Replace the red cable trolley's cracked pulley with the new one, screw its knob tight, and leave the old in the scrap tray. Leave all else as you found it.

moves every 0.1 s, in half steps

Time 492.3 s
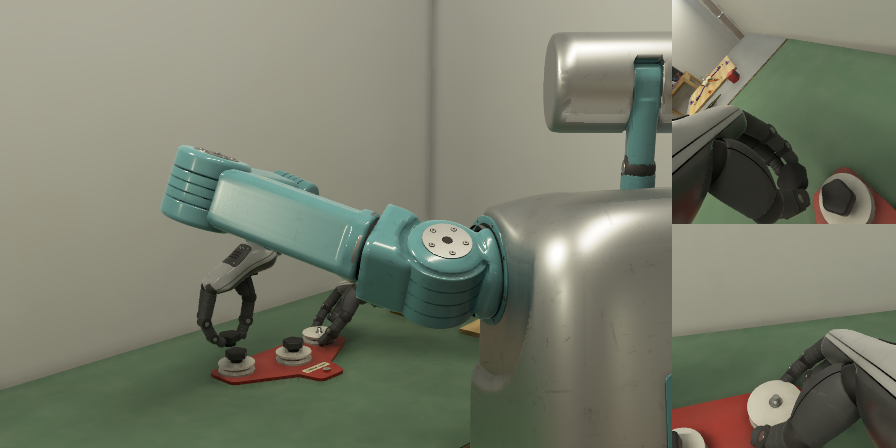C513 R497633615435574485477500597034t516513624i515578626m506545563e604591578 L464619575500600500578500562025t516474624i524434625m506434625e465554524

R500498500500502500500t500499500i500502500
R500478500t500498500i500502500
R500454497500500500500t499504500i500497500m500499511e505470512
R500438482500496500500t500512499i501489499m500499509
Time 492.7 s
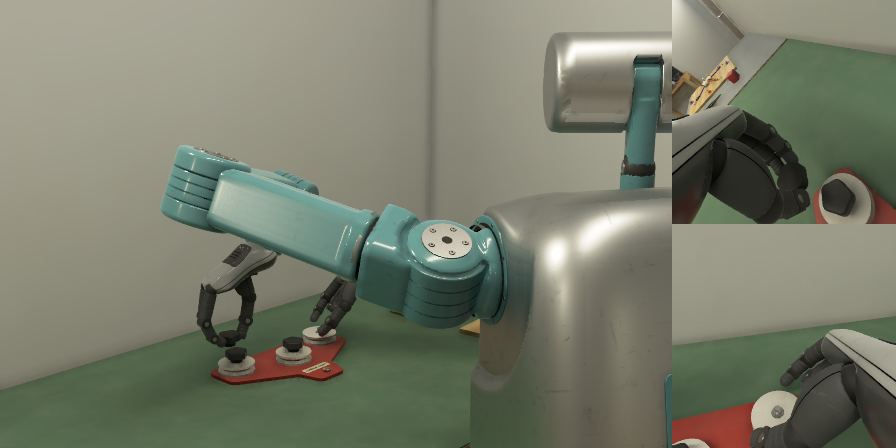C513 R497627615435574486478499597033t515513624i515579626m506543568e605588579 L464619575500600500578500562025t516474624i524434625m506434625e465554524

R501438462500492497500t501519497i502482497m500500504 L503500503
R500464432500492497500t500501500i500499500m500500504 L522500524
R500492408500492500500t499500501i499499501 L542500549500498500500
R502508396500492500500t499499502i499500502e509508505 L558500571500496500500
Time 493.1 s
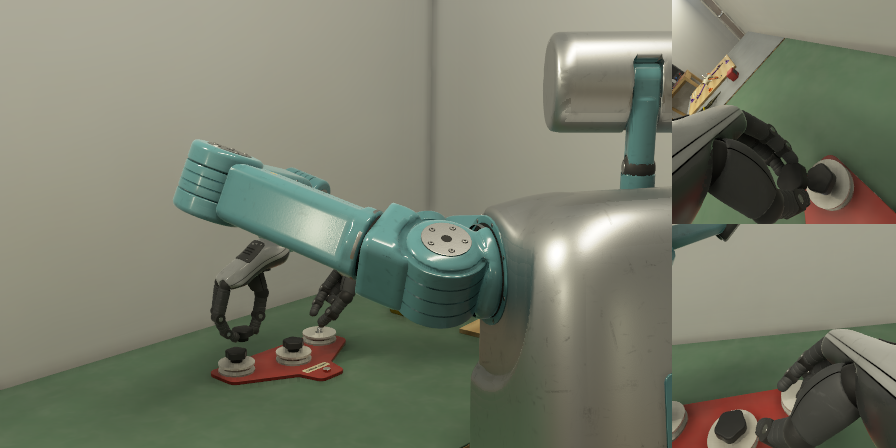C513 R497621599436575482472499596022t515521624i515572625m506543574e608585582 L470619582500600500578500563025t516474624i524434625m506434625e468553530

R500510398498490499500i500496500e502506501 L567500581
R499508412498492499500t500505500i500494500e495506496 L570500584503496500500
R500508432498494499500t500506500i500494500 L572500585503496500500
R501504462t500506500i500495500 L571498587501496498500
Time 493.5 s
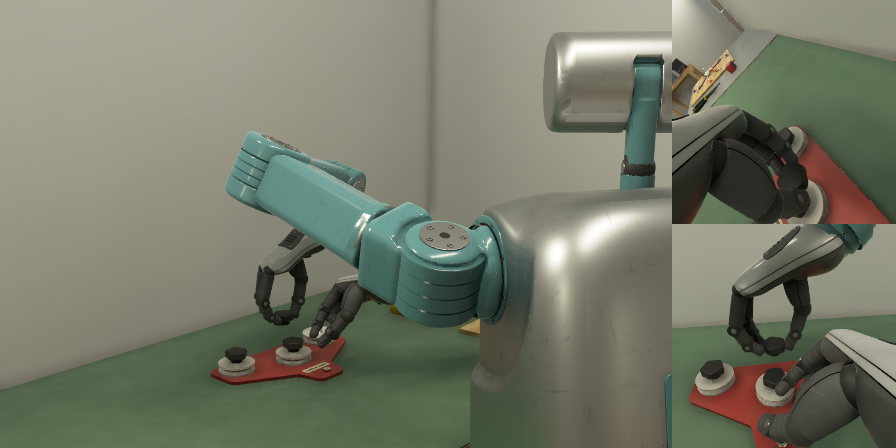C513 R498622581438575479468500595012t515527625i515565626m506543574e608587582 L485619600500600500576500565025t516474624i524434625m506434625e482554548

R500502487t500505500i501494500 L569500582500496500500
Rt500505500i501494500 L561500573
Rt500505500i501494500 L549500557503498500500
Rt500505500i501494500 L525498532503498500500
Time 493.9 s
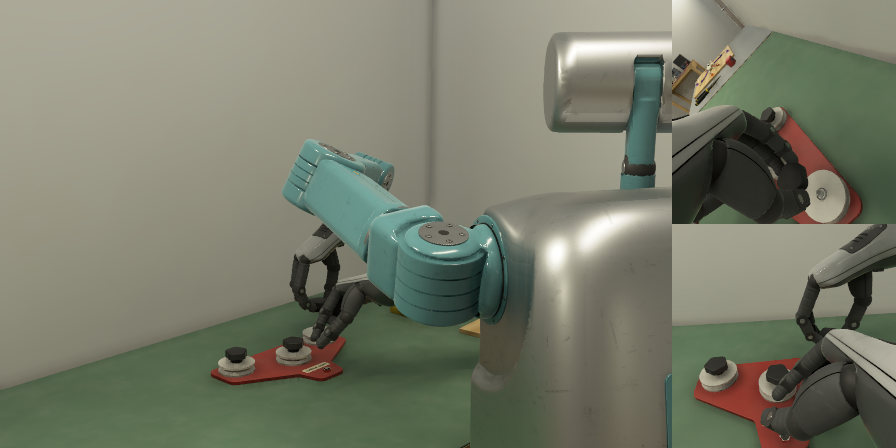C513 R498622581438575478467500595003t515533625i516558626m506543574e608587581 L497619614500600500574500567025t516474624i524434625m506434625e500559561

Rt499506500i500494500 L507500511
Rt499506500i500494500
Rt500506499i500495499 L500500500
R498504499t500506499 L500502500
